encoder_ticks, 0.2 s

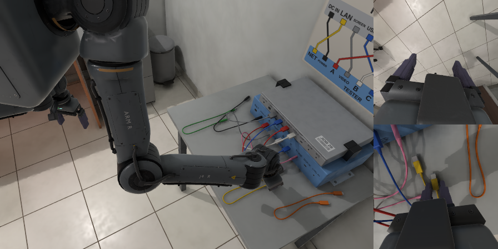R joints -21 2 66 85 -32 -50 29, 121 -654 796, 19 -33 -92, -86 -51 0, 23. L joints -23 13 -37 110 37 -82 2, 220 119 820, 0 0 -100, 0 -100 0, 94. Torso joints 577. Base. Camera -342 -443 1604, 63 12 -77, 19 -98 1
1808,2070,2795,3020,1683,1483,2380,23,1782,2191,1623,3295,2467,1115,2075,94,577,0,0,2048

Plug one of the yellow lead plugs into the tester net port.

1804,2068,2788,3022,1697,1487,2375,0,1782,2191,1623,3296,2467,1114,2074,94,576,0,0,2048
